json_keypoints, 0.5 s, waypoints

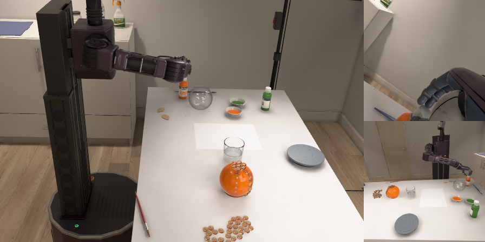R 427 216 882, 6 36 -93, 15 92 36, 20, tips 14 26 103, 17 56 105, 3 61 105, -11 58 103, -24 61 93. Camera 342 -1592 1658, 5 87 -50, 100 -3 4
{"arm": {"points": [419.7, 173.2, 994.2, 424.2, 197.5, 875.1, 430.4, 234.5, 889.6], "thumb": [14.2, 26.1, 103.4], "index": [17.4, 56.3, 104.7], "middle": [3.1, 61.4, 104.9], "ring": [-11.2, 57.8, 103.2], "little": [-24.3, 60.8, 92.7]}}

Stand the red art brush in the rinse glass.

{"arm": {"points": [420.5, 174.2, 993.5, 423.1, 185.9, 869.7, 433.1, 246.4, 893.0], "thumb": [12.9, 10.5, 104.3], "index": [17.5, 68.0, 105.0], "middle": [3.2, 69.2, 104.9], "ring": [-10.2, 68.8, 102.2], "little": [-23.3, 69.8, 91.7]}}
